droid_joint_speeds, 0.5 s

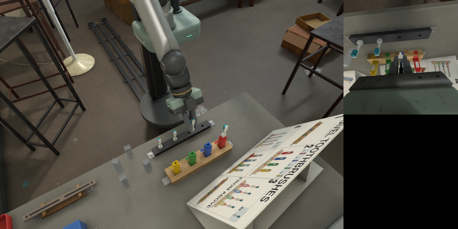R joints 44 46 32 95 -32 19 1, 668 -209 85, 50 0 -86, 0 100 0, 12. Torso joints 498. Camera 1018 -452 688, -56 27 -78, 50 87 -6

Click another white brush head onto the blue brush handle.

[-0.17, 0.23, 0.13, -0.70, 0.00, 0.49, -0.06, 1.00, 0.000]
